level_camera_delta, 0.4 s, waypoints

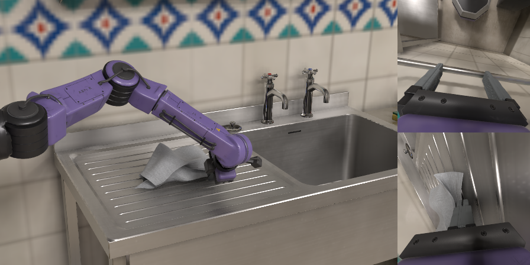R 43 662 1450, -22 67 71, 19 75 -64, 2. L -789 400 1420, 0 100 0, -90 0 -43, 94. Camera 683, 0 34 94, 100 0 0

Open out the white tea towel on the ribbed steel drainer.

R499502502500500500498 L500500500
